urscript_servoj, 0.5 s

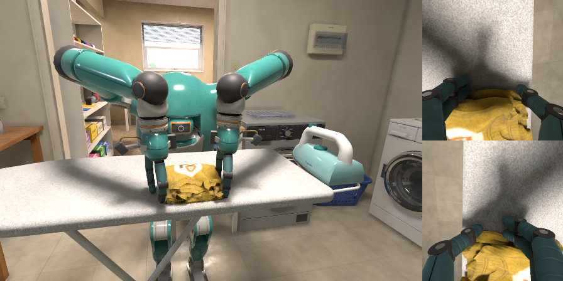R joints 135 47 -105 73 -62 77 37, 603 -97 896, -1 4 -100, -98 -19 0, 30, tips 0 -24 145, 12 23 146, -12 23 147. L joints 138 45 -107 76 -59 74 40, 586 65 897, 0 -4 -100, 98 -19 0, 76, tips 0 47 145, 12 -46 147, -12 -46 147. Torso joints 368. Camera 1115 -94 1165, -94 22 -28, 22 98 2
servoj([2.3497, 0.8274, -1.8275, 1.2763, -1.0777, 1.3384, 0.6374]) # right
rq_move(194) # right
set_thumb([0.000, -0.024, 0.145]) # right
set_index([0.012, 0.023, 0.146]) # right
set_middle([-0.012, 0.023, 0.147]) # right
servoj([2.4016, 0.7823, -1.8735, 1.3298, -1.0366, 1.2838, 0.7028]) # left
rq_move(102) # left
set_thumb([0.000, 0.047, 0.145]) # left
set_index([0.012, -0.046, 0.147]) # left
set_middle([-0.012, -0.046, 0.147]) # left
set_torso([0.368])

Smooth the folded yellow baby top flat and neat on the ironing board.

servoj([2.3486, 0.8527, -1.8293, 1.2948, -1.0828, 1.3372, 0.6305]) # right
set_middle([-0.012, 0.023, 0.146]) # right
servoj([2.4000, 0.8060, -1.8757, 1.3451, -1.0423, 1.2822, 0.6942]) # left
rq_move(101) # left
